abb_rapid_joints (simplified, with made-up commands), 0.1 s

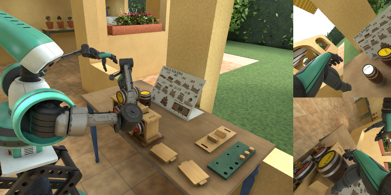R joints 84 17 -56 90 70 -83 -37, 552 44 238, 37 -13 -92, -2 99 -15, 96, tips 15 -13 123, 21 107 124, 4 107 125, -13 108 122, -28 102 104. L joints 84 73 -57 115 45 -67 46, 601 327 315, 42 13 -90, -90 -6 -43, 81, tips 15 1 125, 21 -95 126, 4 -95 126, -13 -95 122, -27 -95 107. Torso joints 205. Base. Camera -24 -837 712, 57 69 -44, 78 -63 2
T_ROB_R: MoveAbsJ [83.5,17.2,-56.1,89.7,70.3,-83.1,-36.5], v10, fine, tool0;
T_ROB_R: g_MoveTo 96.0;
T_ROB_R: Set_thumb [15.0,-13.2,122.7];
T_ROB_R: Set_index [21.1,106.6,123.6];
T_ROB_R: Set_middle [4.1,106.9,125.0];
T_ROB_R: Set_ring [-13.0,107.8,121.5];
T_ROB_R: Set_little [-27.6,101.9,103.6];
T_ROB_L: MoveAbsJ [83.9,72.7,-56.8,114.7,45.3,-66.8,46.3], v10, fine, tool0;
T_ROB_L: g_MoveTo 81.0;
T_ROB_L: Set_thumb [14.7,1.1,124.8];
T_ROB_L: Set_index [21.2,-94.8,125.9];
T_ROB_L: Set_middle [4.0,-95.0,125.8];
T_ROB_L: Set_ring [-12.7,-95.3,121.9];
T_ROB_L: Set_little [-27.2,-94.8,107.1];
Set_torso [204.6];
Set_base [0.0,0.0,0.0];

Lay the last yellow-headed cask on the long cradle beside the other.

T_ROB_R: MoveAbsJ [85.7,16.3,-55.1,88.6,71.5,-85.0,-36.3], v150, fine, tool0;
T_ROB_R: g_MoveTo 95.7;
T_ROB_R: Set_thumb [15.1,-13.2,122.7];
T_ROB_R: Set_index [21.0,106.6,123.7];
T_ROB_R: Set_middle [4.1,106.9,124.9];
T_ROB_R: Set_ring [-12.9,106.9,121.6];
T_ROB_R: Set_little [-28.3,105.1,101.5];
T_ROB_L: g_MoveTo 80.9;
T_ROB_L: Set_thumb [14.6,1.0,124.8];
T_ROB_L: Set_ring [-12.7,-95.7,121.9];
T_ROB_L: Set_little [-27.1,-94.8,107.6];
